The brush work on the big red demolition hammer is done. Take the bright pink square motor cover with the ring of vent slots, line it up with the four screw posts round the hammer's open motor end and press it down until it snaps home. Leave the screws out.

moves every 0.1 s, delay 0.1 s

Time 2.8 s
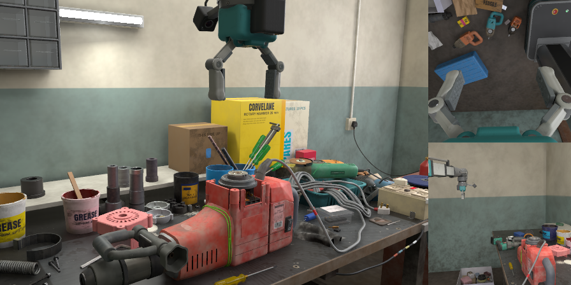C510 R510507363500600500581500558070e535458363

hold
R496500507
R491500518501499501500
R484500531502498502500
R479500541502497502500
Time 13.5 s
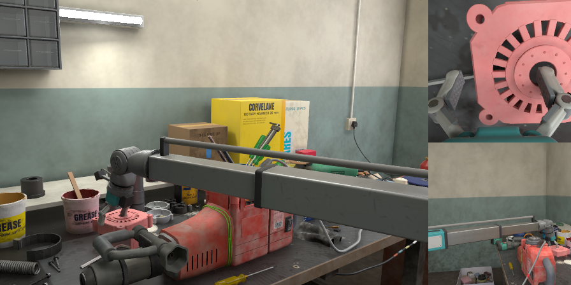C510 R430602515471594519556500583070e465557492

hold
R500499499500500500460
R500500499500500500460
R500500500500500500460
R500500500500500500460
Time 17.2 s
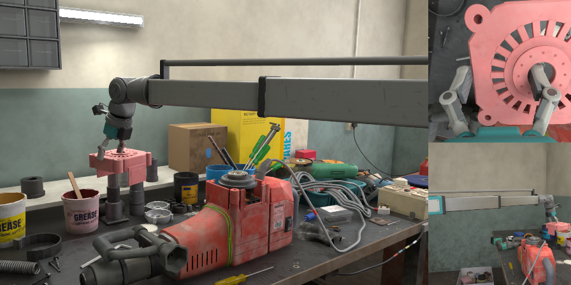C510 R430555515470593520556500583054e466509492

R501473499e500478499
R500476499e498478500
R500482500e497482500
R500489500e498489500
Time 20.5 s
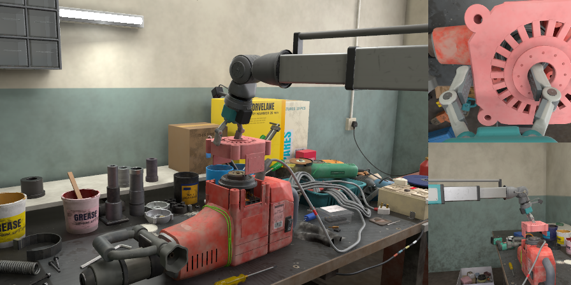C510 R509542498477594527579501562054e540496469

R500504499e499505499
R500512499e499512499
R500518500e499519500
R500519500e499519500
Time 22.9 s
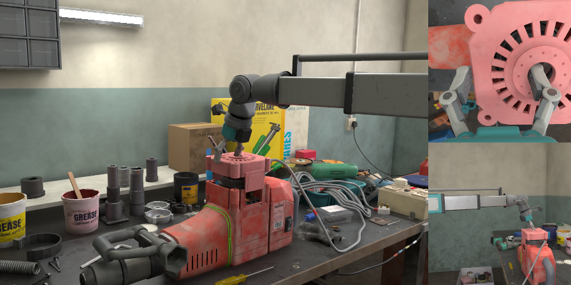C510 R509554498477594526578502562054e540508469

R501505499
R500505500
R500505500
R500505500
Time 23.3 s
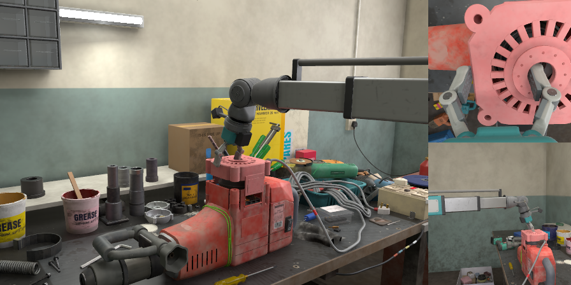C510 R509556498477594527578501562054e540510469

R501504500
R501504500
R500504500
R500504500
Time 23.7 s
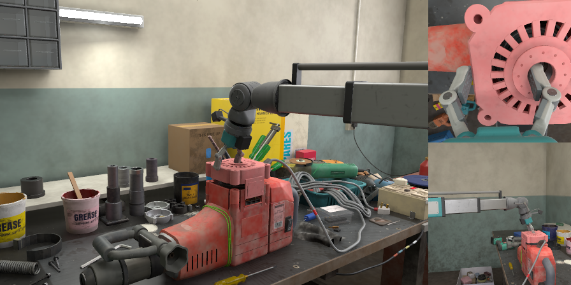C510 R510558498477594526578502562054e540512469

R500504499
R500504499
R500503500
R500503500
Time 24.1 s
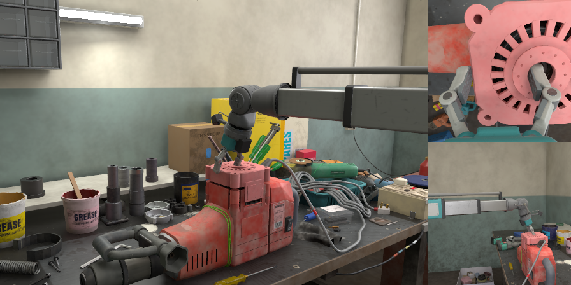C510 R509560498477594527578501562054e540514469

R501502500
R500502499
hold
R500501499
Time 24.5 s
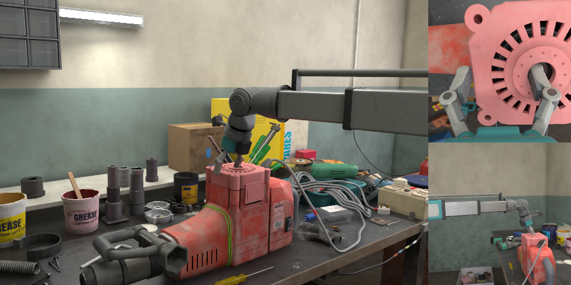C510 R510561498477594527578501562054e540515469

R500499500
R500499500
hold
hold
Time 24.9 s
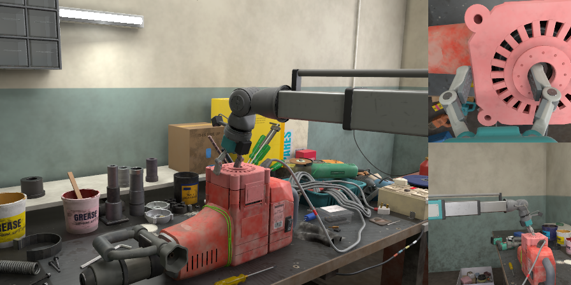C510 R510561498477594527578501562054e540515469

hold
R500501500
R500503500
R500504500
R500504500
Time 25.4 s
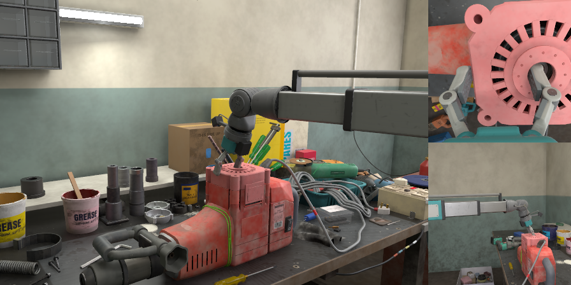C510 R510561498477593527578501562054e540516469

R500503500
hold
hold
hold
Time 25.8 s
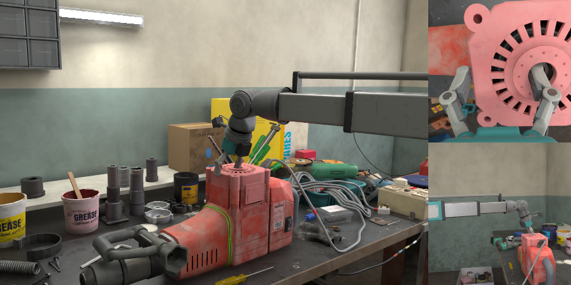C510 R510562498477593528578501562054e540516469

R499500501500500500500
hold
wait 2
R500500500
hold
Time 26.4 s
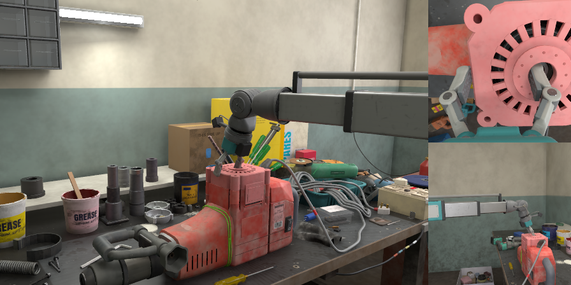C510 R510562498477593528578501562054e540516469

hold
hold
R500500500500500500516
hold
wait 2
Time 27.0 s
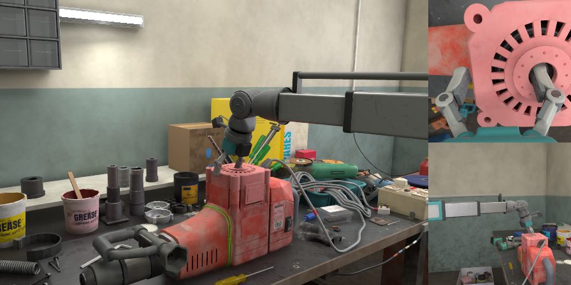C510 R510562498477593528578501562059e540516469

R500500500
hold
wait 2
R500499500
R500494500e499494501
